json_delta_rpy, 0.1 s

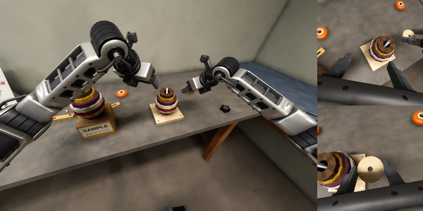R 561 -208 146, 61 22 -76, 34 -94 0, 56. L 496 3 233, 54 -29 -79, -48 -88 0, 82. Base. Head -6 43. Camera 123 -9 461, 73 -8 -68, -10 -99 0

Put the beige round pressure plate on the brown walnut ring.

{"right": {"position": {"x": -1.7, "y": 15.3, "z": 15.8}, "grip": 0.41}, "left": {"position": {"x": -5.1, "y": 22.9, "z": 7.8}, "rotation": {"roll": -0.1, "pitch": -0.3, "yaw": 0.8}}}
